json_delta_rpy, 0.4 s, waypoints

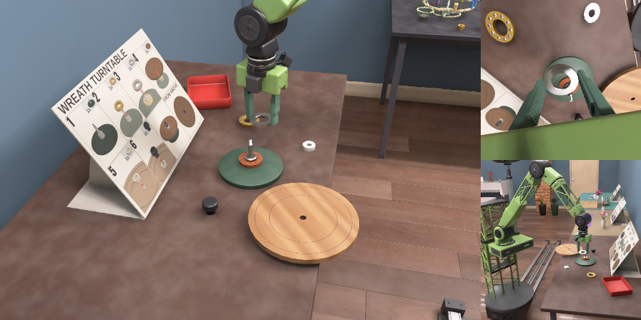R 817 166 107, -1 0 -100, -97 -25 1, 57. Base. Camera 129 844 702, 60 -53 -60, -68 -74 -3

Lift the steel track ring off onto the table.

{"arm": {"position": {"x": 24.2, "y": -63.2, "z": -68.1}, "rotation": {"roll": -0.7, "pitch": -0.5, "yaw": -5.0}, "grip": 0.45}, "base": {"forward": -0.2, "left": 0.3, "turn_left": 0.0}}
